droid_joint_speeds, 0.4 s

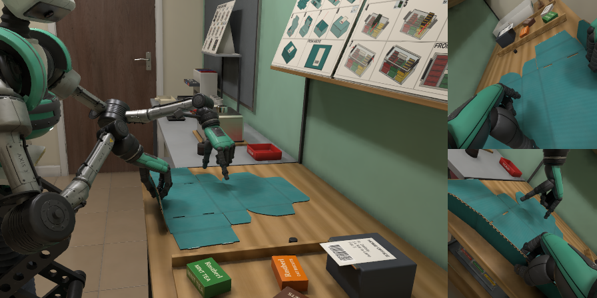R joints 26 31 -57 131 0 -87 51, 381 -20 30, 6 0 -100, 97 24 6, 0, tips 18 41 124, 26 54 125, 4 52 124, -13 50 122, -28 51 109. L joints 53 21 -38 82 62 -76 -32, 568 50 63, -2 0 -100, -40 91 1, 70, tips 15 12 123, 15 -103 125, 6 -43 75, -10 -40 66, -21 -39 60. Torso joints 216. Base. Camera 313 -1041 459, 24 93 -28, 97 -24 3

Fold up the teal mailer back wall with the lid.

[0.03, -0.17, -0.01, -0.07, 0.00, -0.18, 0.05, 1.00, 0.000, 0.000, 0.000, 0.000, 0.000, 0.000, 0.000, 0.000, 0.000, 0.002, -0.010, -0.006, 0.000, 0.000, 0.000, 0.20, -0.23, -0.03, -0.73, 0.20, -0.13, -0.39, 0.27, 0.000, 0.000, 0.000, 0.000, 0.000, 0.000, 0.000, 0.000, 0.000, 0.000, 0.000, 0.000, 0.000, 0.000, 0.000, 0.000, 0.000, 0.000, 0.000]
